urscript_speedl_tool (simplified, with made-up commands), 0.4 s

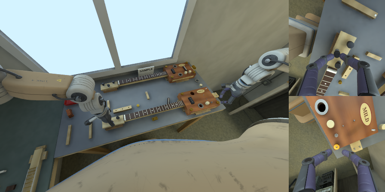R 507 541 319, 0 100 0, 21 0 98, 25, tips 0 -21 146, 0 21 146. L -199 560 180, 1 100 0, -65 1 76, 14, tips 0 15 145, 0 -15 145. Base. Head -14 57. Camera 644, 0 84 54, 100 0 0

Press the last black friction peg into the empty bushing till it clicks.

right: speedl(in_tool([0.003, -0.002, -0.002, 0.00, 0.00, 0.00]), a=5)
right: rq_move(203)
right: set_thumb([0.000, 0.000, 0.000])
right: set_index([0.000, 0.000, 0.000])
left: speedl(in_tool([0.003, -0.001, -0.011, 0.00, 0.00, 0.00]), a=5)
left: rq_move(255)
left: set_thumb([0.000, 0.006, 0.009])
left: set_index([0.000, -0.013, 0.012])
set_base([0.000, 0.000, 0.000])
set_head([0.00, 0.00])
